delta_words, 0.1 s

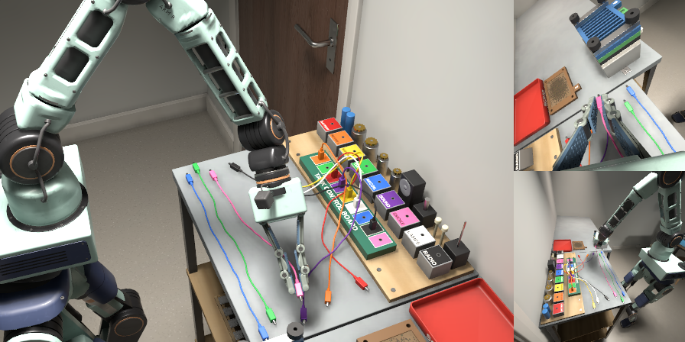R 72 902 699, 23 76 -61, -97 20 -12, 11. Base. Camera 1009, 0 67 74, 100 0 0

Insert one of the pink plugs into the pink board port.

R right 9 up 21 away 12 tipaway 7 cw 6 tipright 3 close 11
